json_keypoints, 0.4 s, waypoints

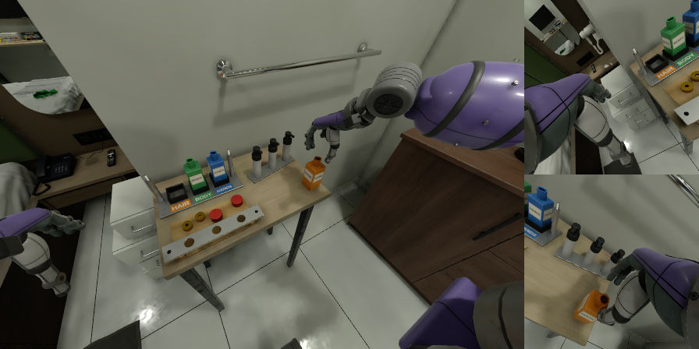R 459 -374 144, 0 0 -100, 100 1 0, 56, tips 15 11 124, 24 82 126, 7 82 126, -10 40 66. L 448 197 141, 0 0 -100, -100 -1 0, 96, tips 15 12 123, 21 -106 124, 4 -106 125, -13 -107 122. Base. Head -29 45. Camera 185 -39 450, 62 -34 -70, -48 -88 0
{"right": {"points": [459.3, -374.5, 264.0, 421.6, -374.8, 144.0, 497.3, -374.1, 144.1], "thumb": [15.1, 11.4, 124.4], "index": [23.8, 82.0, 125.7], "middle": [6.6, 82.2, 125.8], "ring": [-9.7, 40.5, 65.6]}, "left": {"points": [447.5, 196.8, 260.5, 389.8, 196.7, 140.4, 505.8, 197.7, 140.7], "thumb": [15.0, 12.0, 123.1], "index": [21.1, -105.7, 124.2], "middle": [3.9, -106.2, 125.3], "ring": [-12.6, -106.9, 121.5]}, "base": [0.0, 0.0, 0.000], "head": [-0.499, 0.781]}

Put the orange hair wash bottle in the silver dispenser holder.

{"right": {"points": [459.9, -373.7, 205.0, 421.9, -374.1, 85.0, 497.9, -373.5, 85.0], "thumb": [15.2, 11.5, 124.4], "index": [23.8, 81.9, 125.7], "middle": [6.5, 82.0, 125.8], "ring": [-9.7, 40.3, 65.5]}, "left": {"points": [447.3, 196.5, 260.7, 389.6, 196.4, 140.5, 505.6, 197.4, 140.9]}, "base": [-0.1, -0.2, 0.000]}
